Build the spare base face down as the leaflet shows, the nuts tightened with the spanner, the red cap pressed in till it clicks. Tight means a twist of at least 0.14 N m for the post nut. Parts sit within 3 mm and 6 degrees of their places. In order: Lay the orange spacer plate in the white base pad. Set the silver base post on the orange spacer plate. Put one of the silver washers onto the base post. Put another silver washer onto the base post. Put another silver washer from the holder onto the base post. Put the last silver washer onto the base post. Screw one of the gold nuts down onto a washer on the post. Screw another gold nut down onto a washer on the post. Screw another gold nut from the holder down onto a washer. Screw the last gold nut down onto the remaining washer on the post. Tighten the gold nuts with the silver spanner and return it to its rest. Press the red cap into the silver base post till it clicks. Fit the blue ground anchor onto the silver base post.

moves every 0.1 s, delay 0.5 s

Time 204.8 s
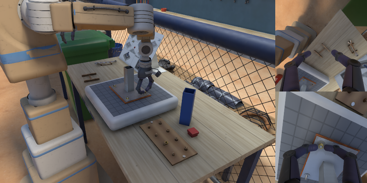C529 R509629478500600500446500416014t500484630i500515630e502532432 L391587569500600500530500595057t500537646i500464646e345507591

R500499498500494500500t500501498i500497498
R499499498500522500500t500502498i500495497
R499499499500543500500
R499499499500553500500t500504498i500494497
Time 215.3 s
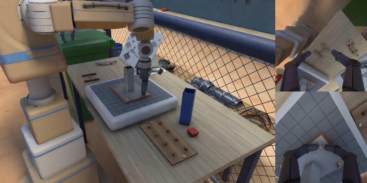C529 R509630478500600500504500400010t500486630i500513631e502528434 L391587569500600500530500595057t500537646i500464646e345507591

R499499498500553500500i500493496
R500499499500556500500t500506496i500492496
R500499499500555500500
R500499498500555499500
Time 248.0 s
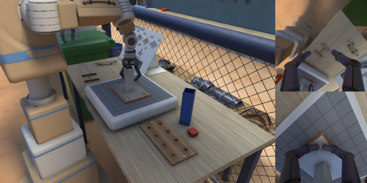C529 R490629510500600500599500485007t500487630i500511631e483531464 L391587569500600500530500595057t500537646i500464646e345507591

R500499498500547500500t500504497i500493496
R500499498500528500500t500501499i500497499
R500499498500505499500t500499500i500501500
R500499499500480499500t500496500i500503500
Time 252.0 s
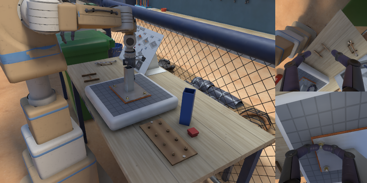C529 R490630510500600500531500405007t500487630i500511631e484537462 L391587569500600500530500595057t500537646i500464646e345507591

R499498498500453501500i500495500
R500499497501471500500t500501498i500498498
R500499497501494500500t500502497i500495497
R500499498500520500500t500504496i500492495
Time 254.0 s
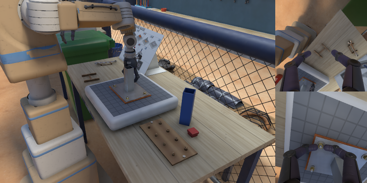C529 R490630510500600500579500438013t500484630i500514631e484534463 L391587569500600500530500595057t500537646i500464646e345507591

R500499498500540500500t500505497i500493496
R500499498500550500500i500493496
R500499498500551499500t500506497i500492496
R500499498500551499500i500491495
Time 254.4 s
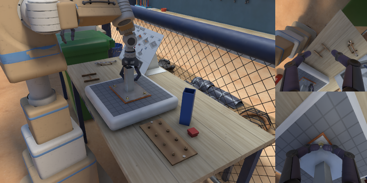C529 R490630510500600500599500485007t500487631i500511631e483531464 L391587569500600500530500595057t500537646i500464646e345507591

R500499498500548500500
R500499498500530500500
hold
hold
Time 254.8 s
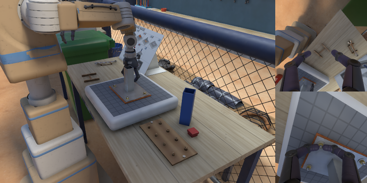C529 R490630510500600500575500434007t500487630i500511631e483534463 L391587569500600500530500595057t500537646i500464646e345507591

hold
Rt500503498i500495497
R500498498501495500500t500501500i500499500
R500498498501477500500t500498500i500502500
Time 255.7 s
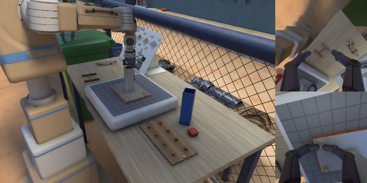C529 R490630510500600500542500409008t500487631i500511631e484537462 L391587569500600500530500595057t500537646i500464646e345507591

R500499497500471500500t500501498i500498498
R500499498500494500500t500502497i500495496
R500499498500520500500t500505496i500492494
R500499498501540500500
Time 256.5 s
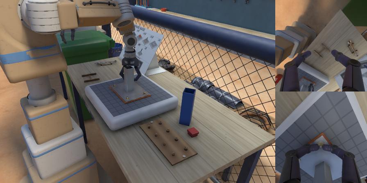C529 R490630510500600499598500481007t500487630i500511631e483531464 L391587569500600500530500595057t500537646i500464646e345507591

R500499498500529500500t500501499i500498499
R500499498500506500500t500499500i500501500
R500499498500480500500t500496500i500503500
R499499499500460500500t500496500i500504500
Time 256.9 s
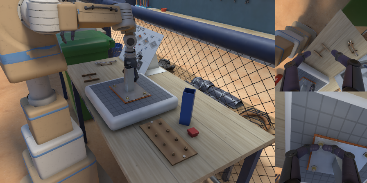C529 R490630510500600500561500421007t500487631i500511631e484535462 L391587569500600500530500595057t500537646i500464646e345507591

R499498499500450500500
R499498498500449500500t500507499i500495500
R499498497500450500500t500507499i500495500
R499498498501454500500i500495500
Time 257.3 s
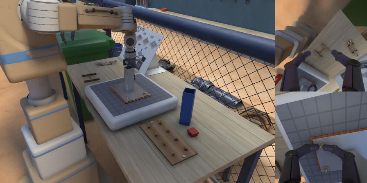C529 R490630510500600500535500406008t500487631i500511631e484537462 L391587569500600500530500595057t500537646i500464646e345507591

R500499498500471500500t500501499i500498499
R500499498500494500500t500502498i500496497
R500499498500520500500t500504496i500493495
R500499498500540500500t500505496i500492495
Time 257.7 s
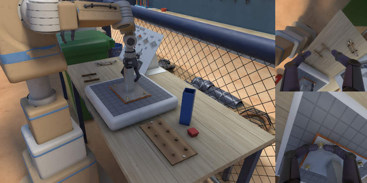C529 R490630510500600499588500453009t500487630i500512631e483534463 L391587569500600500530500595057t500537646i500464646e345507591

R500499498501550500500t500506496
R500498498501550500500t500506497
R500498498500551500500
R500498498500547500500t500505498i500494497
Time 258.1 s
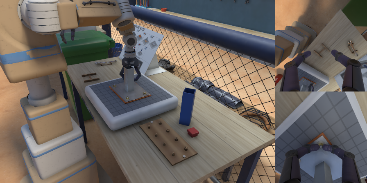C529 R490630510500600500598500481007t500487631i500511631e483531464 L391587569500600500530500595057t500537646i500464646e345507591

R500499498500529500500t500502499i500498499
R500499498500506500500t500499500i500501500
R500499498500480500500t500496500i500503500
R499499498500459500500i500504500
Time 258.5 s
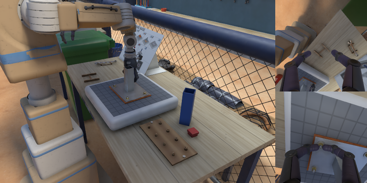C529 R490630510500600500553500415007t500487630i500511631e484536462 L391587569500600500530500595057t500537646i500464646e345507591

R498498499500451500500
R499498499500450500500t500507500i500495500
R499498498500450500500i500495500
R500498498501454500500i500495500
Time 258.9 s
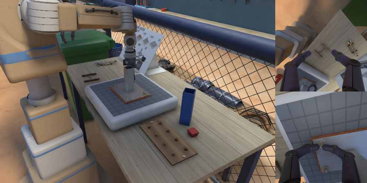C529 R490630510500600500535500406008t500487631i500511631e484537462 L391587569500600500530500595057t500537646i500464646e345507591

R500499498501472500500t500501498i500498498e500500501
R500499497500494500500t500502496i500495496
R500499497500520500500t500504496i500492495
R500499498500540500500t500506496i500492495
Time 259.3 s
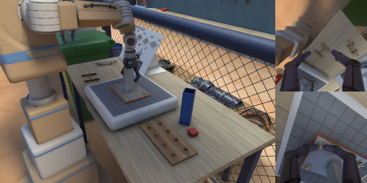C529 R490630511500600499589500454009t500487631i500512631e483534463 L391587569500600500530500595057t500537646i500464646e345507591

R500499498500549500500
R500499498500550500500
R500499498500550500500
R500499498500547500500t500504498i500494497
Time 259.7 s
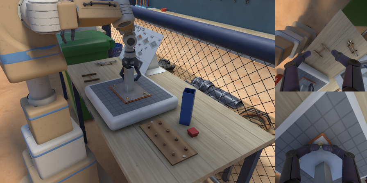C529 R490630510500600500598500481007t500487630i500511631e483532463 L391587569500600500530500595057t500537646i500464646e345507591

R500499498500529500500t500502499i500498499
R500499498500506500500t500499500i500501500
R500499498501480500500t500496500i500503500
R499498499501459500500i500504500
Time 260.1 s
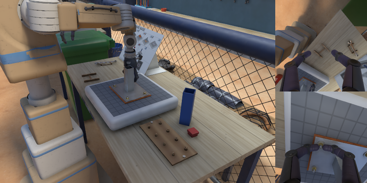C529 R490630510500600500561500421007t500487630i500511631e483536463 L391587569500600500530500595057t500537646i500464646e345507591

R499498498500450500500t500498500
R499498498500450500500t500507500i500495500
R499498498500451500500t500507500i500495500
R500498498500453500500i500495500
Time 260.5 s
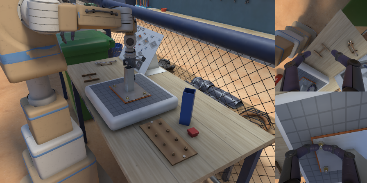C529 R490630510500600500541500409009t500486630i500512631e484537462 L391587569500600500530500595057t500537646i500464646e345507591

R500499498500471500500t500501498i500498499
R500499498500495500500t500502497i500496497
R500499498501520500500t500505496i500493495
R500499498501540500500t500506496i500492495
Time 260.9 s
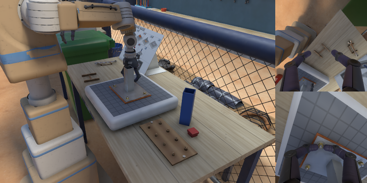C529 R489630511500600500592500462008t500487631i500512631e483533463 L391587569500600500530500595057t500537646i500464646e345507591

R500499498500550500500
R500499498500551500500
R500499498500550500500
R500499498500547500500t500505498i500494497
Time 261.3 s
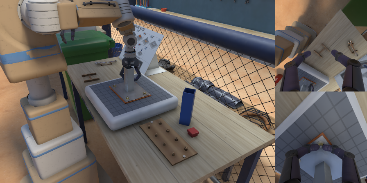C529 R490630510500600500597500474007t500487631i500511631e483532463 L391587569500600500530500595057t500537646i500464646e345507591

R500499498500529500500t500502499i500498499
R500499498500506500500t500499500i500501500
R500499498500480500500t500496500i500503500
R500498499500460500500i500504500
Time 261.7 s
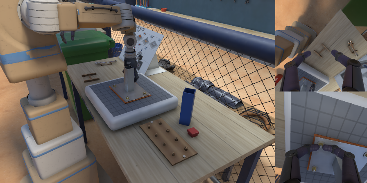C529 R490630510500600500561500421007t500487631i500511631e484536462 L391587569500600500530500595057t500537646i500464646e345507591

R499498499500451500500
R499498498500449500500t500507500i500495500
R499499497501449500500t500507500i500495500
R499499498501454500500i500495500
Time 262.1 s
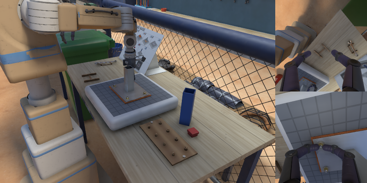C529 R490630510500600500535500406008t500487631i500511631e484538462 L391587569500600500530500595057t500537646i500464646e345507591

R500499497500472500500t500501498i500498498
R501499497500494500500t500502497i500495496
R500499498500520500500t500505496i500492495
R500499498500540500500t500506496
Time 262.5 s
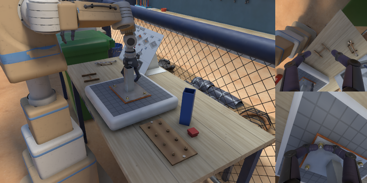C529 R489630511500600500593500462008t500487631i500512631e483533463 L391587569500600500530500595057t500537646i500464646e345507591

R500499498500549500500i500492496
R500499498500551500500
R500499498500551500500
R500499498500548500500
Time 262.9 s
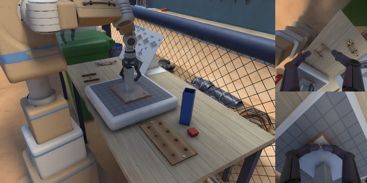C529 R490630510500600500598500481007t500487631i500511630e483532463 L391587569500600500530500595057t500537646i500464646e345507591

R500498498500529500500
R500498499500510500500
hold
hold
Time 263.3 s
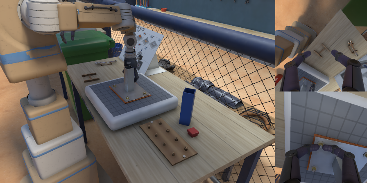C529 R490630510500600500560500420007t500487631i500511630e484535463 L391587569500600500530500595057t500537646i500464646e345507591

Rt500505497i500494497
R500499499501495499500t500502499i500498499
R500499499501477499500t500499500i500501500
R500498498500459500500t500496500i500503500
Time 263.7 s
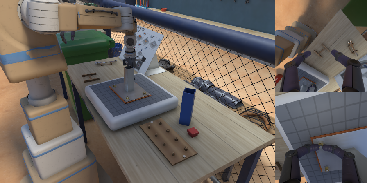C529 R489630510499600499528500404007t500487631i500511631e483538462 L391587569500600500530500595057t500537646i500464646e345507591

R499498498500450500500t500496500i500504500
R499498499500449500500t500506499i500495500
R499499498500450500500t500507499i500495500
R500498498500454500500
R500499497500471500500t500501498i500497498
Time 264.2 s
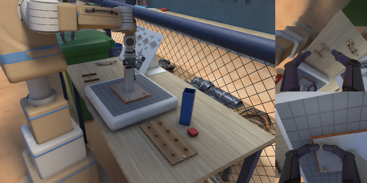C529 R490630510500600500549500413008t500487631i500511631e484536462 L391587569500600500530500595057t500537646i500464646e345507591

R500499498500494500500t500503497i500495496
R500499498500520500500t500505496i500492495
R500499498501540500500t500506496i500492495
R500499498501549500500t500507496
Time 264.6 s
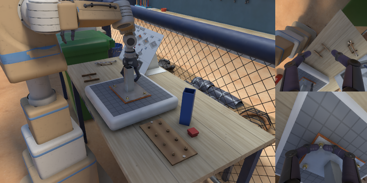C529 R490630511500600500592500461008t500487631i500512632e483533463 L391587569500600500530500595057t500537646i500464646e345507591

R500498498500551500500
R500498498500551500500
R500499498500548500500t500505497i500494496
R500499498500529500500t500502499i500498499
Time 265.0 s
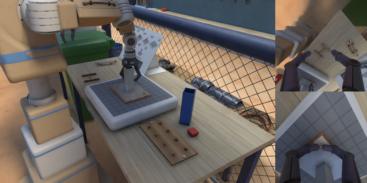C529 R490630510500600500594500466007t500487631i500511631e483533463 L391587569500600500530500595057t500537646i500464646e345507591

R500499498500505500500t500499500i500501500
R500498498500480500500t500496500i500503500
R500498498500460500500t500496500i500504500
R499499499500451500500i500504500
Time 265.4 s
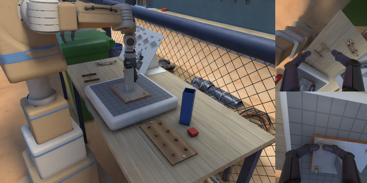C529 R490630510500600500545500410007t500487631i500511631e484537462 L391587569500600500530500595057t500537646i500464646e345507591

R499499499501448500500t500507499i500495499e499495503
R499498498501449500500t500507499
R499498497500453500500i500495500
R500499497499472500500t500501499i500499499
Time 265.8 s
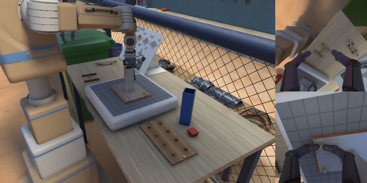C529 R490630510500600500542500409009t500486631i500512631e484537462 L391587569500600500530500595057t500537646i500464646e345507591

R500499498500494500500t500502497i500496497
R500499498500520500500t500504496i500493495
R500499498500540500500t500506496
R500498498501548500500i500492496
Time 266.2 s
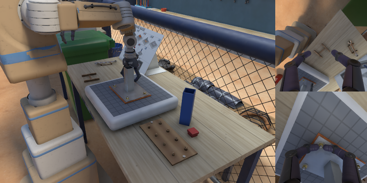C529 R490630511500600500593500463008t500487631i500512631e484533463 L391587569500600500530500595057t500537646i500464646e345507591

R500498498501550500500
R500498498500550500500
R500498498500547500500t500505498i500494497
R500498499500529500500t500502499i500498499
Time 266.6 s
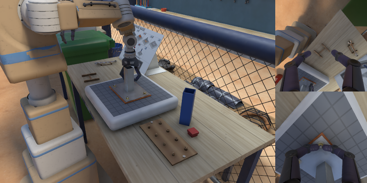C529 R490630510500600499594500465007t500487630i500511630e483534463 L391587569500600500530500595057t500537646i500464646e345507591

R500499499500505500500t500499500i500501500
R500499498500479500500t500496500i500503500
R499498498500459500500i500504500
R499498498500452500500
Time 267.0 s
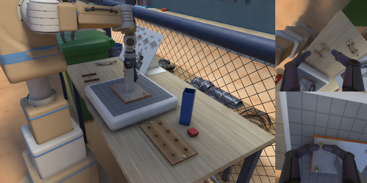C529 R490630510500600500553500415007t500487630i500511631e484537462 L391587569500600500530500595057t500537646i500464646e345507591

R499498498500450500500t500507500i500495500
R499499498501450500500i500495500
R500499498501453500500t500506499i500495499
R500499497500471500500t500501498i500498498
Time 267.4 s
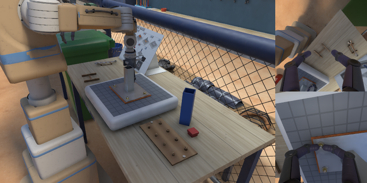C529 R490630510500600500550500413011t500485631i500512631e484536462 L391587569500600500530500595057t500537646i500464646e345507591

R500499497500494500500t500502497i500495497
R500499498500520500500t500505496i500492495
R500499498500540500500
R500498498500549500500t500506496i500492495
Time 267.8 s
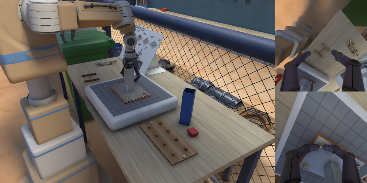C529 R489630511500600500592500462008t500487631i500512632e483533463 L391587569500600500530500595057t500537646i500464646e345507591

R500498498500552500500
R500499498500552500500
R500499498500547500500t500505497i500494497
R500498498500528500500t500501499i500498499
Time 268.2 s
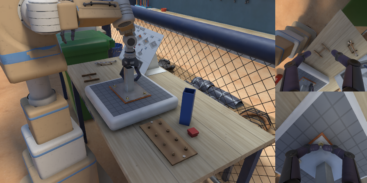C529 R490630510500600500596500474007t500487631i500511631e483532463 L391587569500600500530500595057t500537646i500464646e345507591

R500498498500506500500t500499500i500501500
R500499499500480500500t500496500i500503500
R499499499500459500500i500504500
R499498498501451500500i500504500
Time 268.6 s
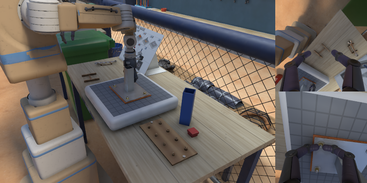C529 R489630510500600500544500410007t500487631i500511631e484538462 L391587569500600500530500595057t500537646i500464646e345507591

R499498498501449500500t500507499i500495500
R499499497500450500500t500507499i500495500
R499498498500454500500i500495500
R500498498500472500500t500501499i500498499
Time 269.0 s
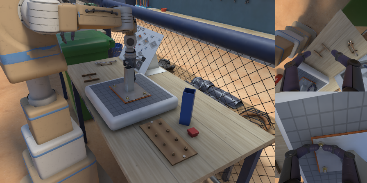C529 R490630510500600500542500409009t500486631i500512631e483537462 L391587569500600500530500595057t500537646i500464646e345507591

R500499498500494500500t500502498i500496497
R500499498500520500500t500504496i500493495
R500499498500540500500t500505496i500492495
R500498498501548500500t500506496
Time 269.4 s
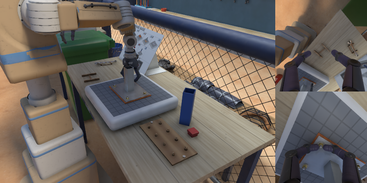C529 R489630510500600500593500462008t500487631i500512631e483533463 L391587569500600500530500595057t500537646i500464646e345507591

R500498498501550500500
R500498498500551500500
R500498498500547500500
R500499498500529500500
